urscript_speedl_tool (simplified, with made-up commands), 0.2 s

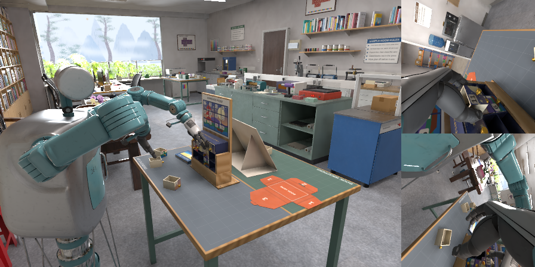R -227 399 1007, 37 91 20, -48 0 88, 68, tips 15 5 125, 21 88 125, 4 88 126. L -7 429 1171, 41 89 20, -46 1 89, 56, tips 15 -10 125, 21 -82 125, 4 -82 125. Base. Camera 628, -1 30 95, 100 3 0

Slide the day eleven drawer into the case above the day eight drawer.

right: speedl(in_tool([0.000, 0.000, 0.000, 0.00, 0.00, 0.00]), a=5)
right: rq_move(73)
right: set_thumb([0.000, 0.000, 0.000])
right: set_index([0.000, 0.000, 0.000])
right: set_middle([0.000, 0.000, 0.000])
left: speedl(in_tool([0.000, 0.000, 0.000, 0.00, 0.00, 0.00]), a=5)
left: rq_move(73)
left: set_thumb([0.000, 0.012, 0.000])
left: set_index([0.000, -0.013, 0.000])
left: set_middle([0.000, -0.013, 0.000])
set_base([0.000, 0.000, 0.00])
